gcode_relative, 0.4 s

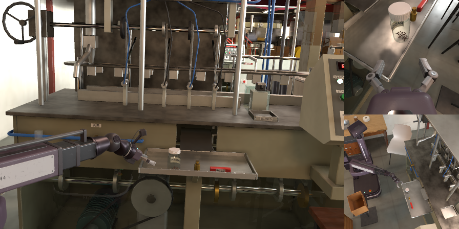R 542 559 54, 74 44 -50, 51 -86 0, 70. Camera 664 -774 548, -3 98 -21, 100 4 4

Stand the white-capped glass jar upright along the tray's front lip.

M2
